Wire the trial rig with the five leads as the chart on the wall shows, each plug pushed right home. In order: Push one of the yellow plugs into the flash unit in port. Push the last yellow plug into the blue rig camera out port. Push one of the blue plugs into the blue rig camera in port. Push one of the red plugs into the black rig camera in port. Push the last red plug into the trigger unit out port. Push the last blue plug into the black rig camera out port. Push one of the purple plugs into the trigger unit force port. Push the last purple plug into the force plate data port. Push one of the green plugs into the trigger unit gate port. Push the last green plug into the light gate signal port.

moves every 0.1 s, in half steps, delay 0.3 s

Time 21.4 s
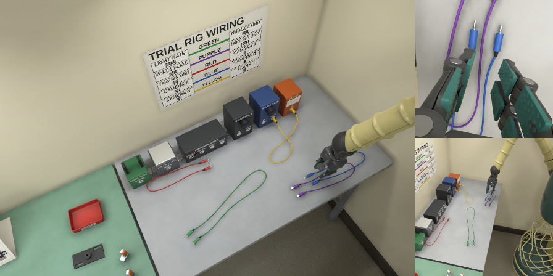C556 R599798401493599511462487592032e651635366

hold
R499500498
hold
hold
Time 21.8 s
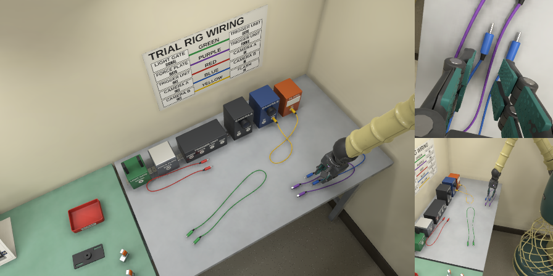C556 R599803400492599510453488587032e649637368

R502516496500510500491
R504530492500518500488
R502536496499514498500
R500534500500508500500
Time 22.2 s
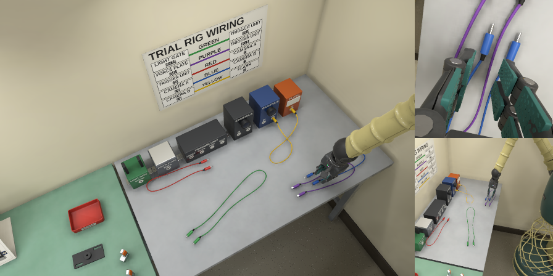C556 R600804399493599510456488589032e647638368

R501526502
R502516499
hold
R498506501500500500500
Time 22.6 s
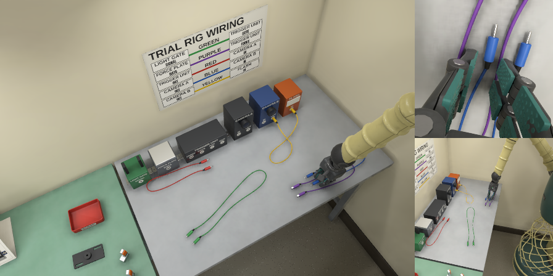C556 R600811399494599510463488592020e639642368

R498506501
hold
hold
R498502501
